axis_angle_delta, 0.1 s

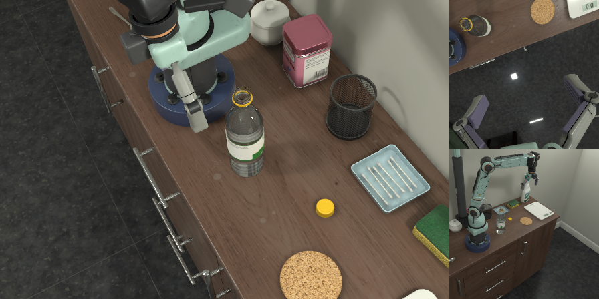R 305 -115 1208, 8 7 -99, 99 -8 7, 92. Camera 691 -229 1714, -50 20 -84, 47 88 -7

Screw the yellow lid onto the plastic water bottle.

stay
